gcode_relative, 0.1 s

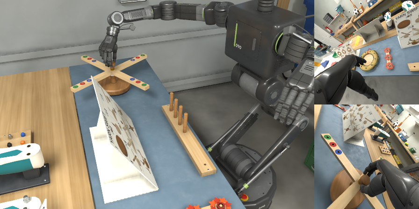R 545 -446 152, 0 0 -100, 75 67 0, 32, tips 15 23 125, 24 70 125, 6 70 126, -10 40 66, -22 39 60. L 362 463 385, 1 0 -100, -96 -29 0, 96, tips 15 12 123, 21 -106 124, 4 -106 125, -13 -107 122, -28 -104 102. Base. Camera 990 866 852, -39 -72 -58, -88 47 0

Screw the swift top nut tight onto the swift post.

T1 G91 G1 X0.0 Y0.0 Z0.0 A0.0 B0.0 C5.8 S29.9
T1 M100 (thumb) 0.1 -2.5 0.1
T1 M100 (index) 0.0 -0.9 0.0
